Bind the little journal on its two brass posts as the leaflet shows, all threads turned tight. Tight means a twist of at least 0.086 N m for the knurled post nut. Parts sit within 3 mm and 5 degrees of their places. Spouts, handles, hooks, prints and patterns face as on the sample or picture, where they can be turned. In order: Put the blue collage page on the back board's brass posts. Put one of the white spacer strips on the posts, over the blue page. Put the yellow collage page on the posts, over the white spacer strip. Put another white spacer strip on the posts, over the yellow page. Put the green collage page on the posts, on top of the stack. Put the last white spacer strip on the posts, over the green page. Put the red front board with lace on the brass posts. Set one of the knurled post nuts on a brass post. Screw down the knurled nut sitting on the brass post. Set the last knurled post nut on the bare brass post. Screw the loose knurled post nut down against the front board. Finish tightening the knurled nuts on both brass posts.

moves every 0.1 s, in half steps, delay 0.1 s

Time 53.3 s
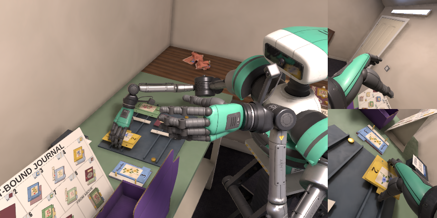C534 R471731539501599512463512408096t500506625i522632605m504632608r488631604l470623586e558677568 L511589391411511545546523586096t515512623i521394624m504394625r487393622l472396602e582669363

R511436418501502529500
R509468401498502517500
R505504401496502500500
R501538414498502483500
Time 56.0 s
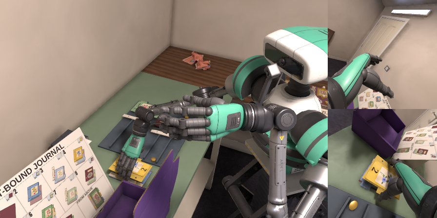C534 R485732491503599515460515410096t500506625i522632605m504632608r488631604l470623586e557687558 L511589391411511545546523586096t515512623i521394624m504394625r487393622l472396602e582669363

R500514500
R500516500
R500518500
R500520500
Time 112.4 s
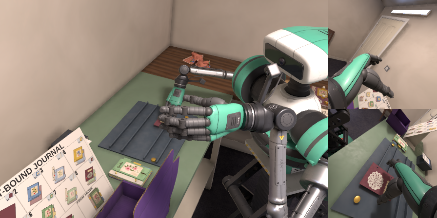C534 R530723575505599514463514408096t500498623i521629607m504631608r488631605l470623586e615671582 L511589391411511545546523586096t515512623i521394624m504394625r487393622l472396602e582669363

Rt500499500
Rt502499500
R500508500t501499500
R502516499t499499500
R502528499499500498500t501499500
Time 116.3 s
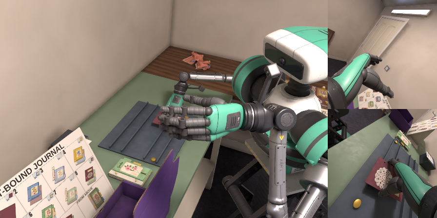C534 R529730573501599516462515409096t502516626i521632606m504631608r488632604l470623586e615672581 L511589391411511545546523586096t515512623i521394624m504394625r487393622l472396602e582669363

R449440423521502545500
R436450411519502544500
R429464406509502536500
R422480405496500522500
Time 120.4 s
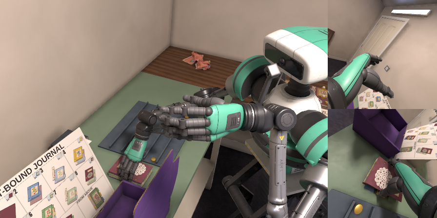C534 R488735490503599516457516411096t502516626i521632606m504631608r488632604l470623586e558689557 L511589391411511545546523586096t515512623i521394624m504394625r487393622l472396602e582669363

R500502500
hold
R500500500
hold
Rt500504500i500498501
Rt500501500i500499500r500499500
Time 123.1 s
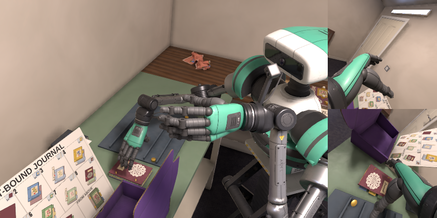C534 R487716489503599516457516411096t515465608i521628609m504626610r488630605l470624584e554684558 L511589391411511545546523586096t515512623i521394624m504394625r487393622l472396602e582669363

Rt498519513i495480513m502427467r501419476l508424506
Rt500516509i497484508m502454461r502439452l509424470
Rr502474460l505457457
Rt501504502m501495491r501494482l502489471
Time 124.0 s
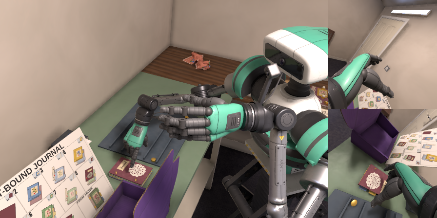C534 R487716489503599516457516411072t516487623i515605624m506544574r490540566l479539562e554684558 L511589391411511545546523586096t515512623i521394624m504394625r487393622l472396602e582669363

hold
hold
Rl500500499
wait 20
R511498512498500501500t500505502i500491502
R525498527494502501500t500510502i500485502
R545500549486502503500t500513501i500483501
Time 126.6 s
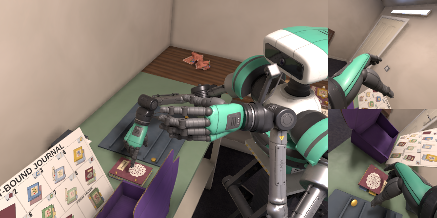C534 R488716489503599515457515411070t516489623i515603624m506544574r490540566l479539560e555684559 L511589391411511545546523586096t515512623i521394624m504394625r487393622l472396602e582669363

R557506563482504505500t500512500i500488500
R559520562484502504500t500509500i500489500e592480569
R552532552488502502500t499511500i500487500e584488549
R534536534492502502500t500511500i500488500e559494528
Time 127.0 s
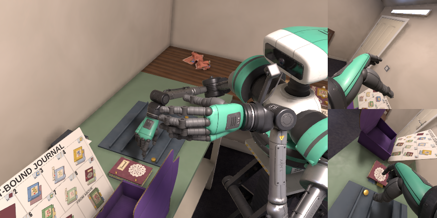C534 R498718500500600504455504411046t516504625i515585625m506544574r490540566l479539560e570681573 L511589391411511545546523586096t515512623i521394624m504394625r487393622l472396602e582669363

R519530519496500500500t500510500i500489500
R506514508t500509500i500495500
Rt500509500i500496500
R501500502t500499500
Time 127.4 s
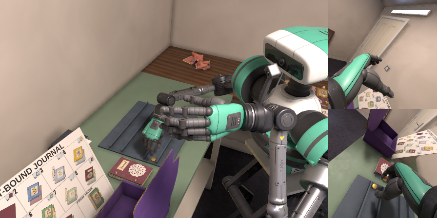C534 R503724505500600500455500411027t515516625i515571625m506544574r490540566l479539560e579680577 L511589391411511545546523586096t515512623i521394624m504394625r487393622l472396602e582669363

Rt500503499i500493499m500500499r500500498l500501498
Rt500502500i500499500m500500501r500499500l500501500
Rt500506500m500500501
Rt500501500i500501500m500500501r500500501l501500501
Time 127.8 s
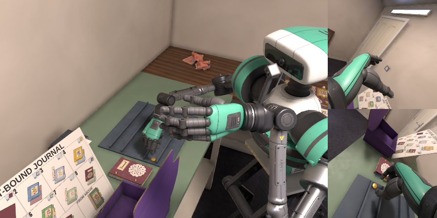C534 R503724506500600500455500411021t515519624i515567625m506544573r490540565l478539559e579680577 L511589391411511545546523586096t515512623i521394624m504394625r487393622l472396602e582669363

Rt500505499i500495499m500500498r500501499l501500499
R500500500t500502500i500501500m500500499r500501500l501500500
R500506500m500500501
R497514499m500500501
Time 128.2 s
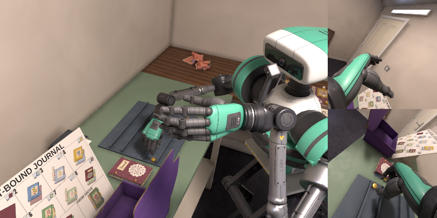C534 R503724506500600500454500411015t515525624i516566625m506544573r490540565l479540559e579680577 L511589391411511545546523586096t515512623i521394624m504394625r487393622l472396602e582669363

R497526499i499501500
R498534501
R498534501
R498530501
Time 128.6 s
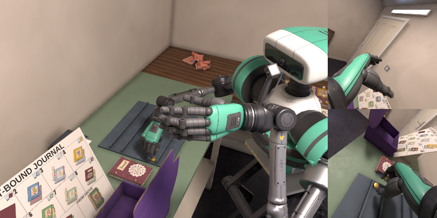C534 R503728505500600500454500411017t515524625i515569625m506544574r490540566l479540560e580681576 L511589391411511545546523586096t515512623i521394624m504394625r487393622l472396602e582669363

R500524500
R500518500
R500516500
R500514500
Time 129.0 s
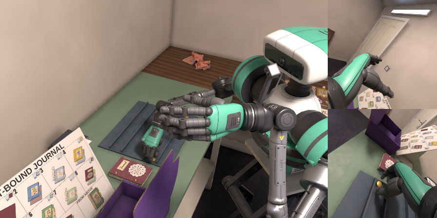C534 R503734506500600500455500411017t515524625i515569625m506544574r490541566l479540560e580683575 L511589391411511545546523586096t515512623i521394624m504394625r487393622l472396602e582669363

R500512500
R500508500
hold
hold
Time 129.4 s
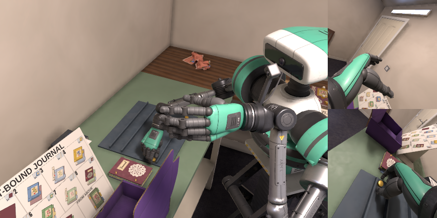C534 R503736505500600500455500411017t515524625i515569625m506544574r490541566l479540560e580684575 L511589391411511545546523586096t515512623i521394624m504394625r487393622l472396602e582669363

Rt499500500
hold
Rt499504500i500498500
Rt500506500i500496500
R501500502i500496500
Rt500507499i500495500
R500500500t500506499i500495500
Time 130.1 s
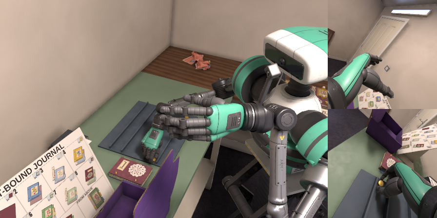C534 R503736506500600500455500411011t515528625i515566625m506544574r490541566l479540560e580684575 L511589391411511545546523586096t515512623i521394624m504394625r487393622l472396602e582669363

Rt500505500i501495500
Rt500499500i500499500
Rt500503499i500496499r500500499l500500499
Rt501508497i501492497m500500497r500500497l500500497
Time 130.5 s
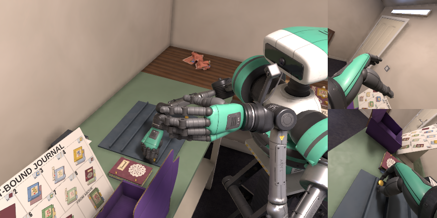C534 R503736506500600500455500411008t515531625i515563626m506544574r490540566l479540560e580684575 L511589391411511545546523586096t515512623i521394624m504394625r487393622l472396602e582669363

Rt501512496i502489496
Rt501510497m500500497r500500497
Ri501491498m500500497r500500497l501500498
R500498500t500505499i500495499m500500497l501500498
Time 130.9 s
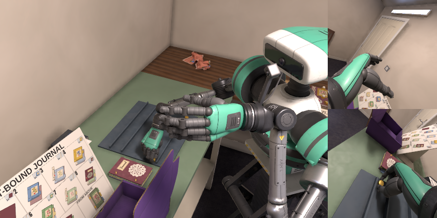C534 R503736506500600500455500411005t515532624i516561625m506544571r490540563l479540557e580684575 L511589391411511545546523586096t515512623i521394624m504394625r487393622l472396602e582669363

Rt500504499i500496499m500500497r500500497l500500498
Rm500500497r500501498l500501498
hold
hold
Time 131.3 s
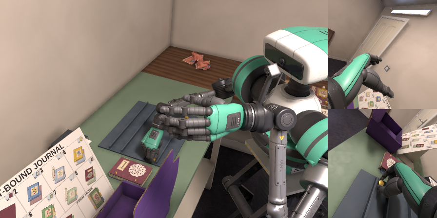C534 R503736506500600500455500411006t515532624i515562625m506544568r490540560l479540554e580684575 L511589391411511545546523586096t515512623i521394624m504394625r487393622l472396602e582669363

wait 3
R500490500
R500480500
R499464498499498503500
R498448492499494507500
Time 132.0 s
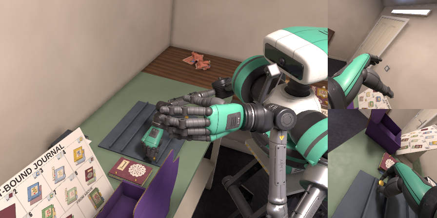C534 R503733506500600500455500411006t515532624i515562625m506544567r490541559l479541554e580683575 L511589391411511545546523586096t515512623i521394624m504394625r487393622l472396602e582669363

R495432482499482516500
R492422471499468525500
R486424460500454530500
R481434454501444529500
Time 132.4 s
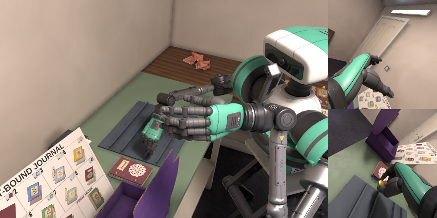C534 R501719501486599498470494405006t515532624i515562625m506544567r490541559l479541554e578680577 L511589391411511545546523586096t515512623i521394624m504394625r487393622l472396602e582669363

R476456449504438521500t501505499e433506467
R472478447509436513500t501506499i501494499e421514448
R471492445511434508500t501508498i501493498m500501499r499501499l500500499e413516432
R471498445513432503500t501509498i501492498m500501498r500501498l500501498
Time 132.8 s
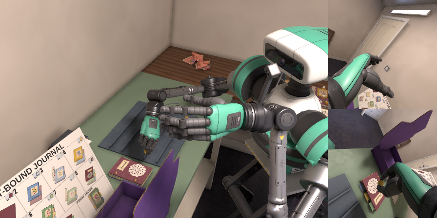C534 R495712490475597494515498401006t515532624i515562625m506544566r490541559l479541554e565680571 L511589391411511544546523586096t515512623i521394624m504394625r487393622l472396602e582669363

R471510445513436495500t501510497i501490497m500501497
R471522443514440488500t501511497i502490497r500501498
R470538446514448479500l500500499
R472546449516456474500i502489497m500500499
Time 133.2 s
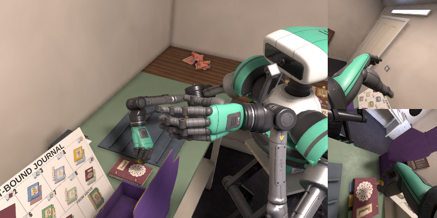C534 R490714480481598493553504415006t516532624i515562625m507545564r490542557l478542552e546681553 L511589391411511544546523586096t515512623i521394624m504394625r487393622l472396602e582669363

R478540462514468475500r500501499
R487528475510480484500
R494514489505492493500
Rt501509498i501491497
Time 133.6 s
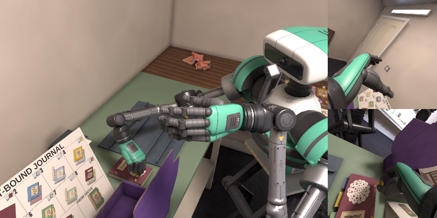C534 R486723472500600500574500432006t516533624i516561625m507545563r490543556l478542551e535677532 L511589391411511544546523586096t515512623i521394624m504394625r487393622l472396602e582669363

R499500503500500500500t500505499i500494498
Rt500504499i500495499m500499502r500499501l501500501
Ri500496499m500499503r500499502l501499502
hold
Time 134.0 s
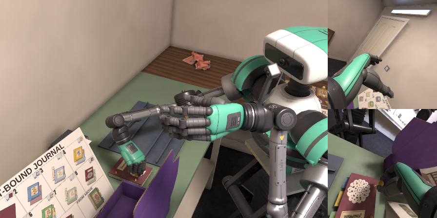C534 R486723472500600500574500433006t515532624i515562626m507544564r490543557l478541552e534677530 L511589391411511545546523586096t515512623i521394624m504394625r487393622l472396602e582669363

Rt501505499m500500502r500500502
hold
hold
R500500500
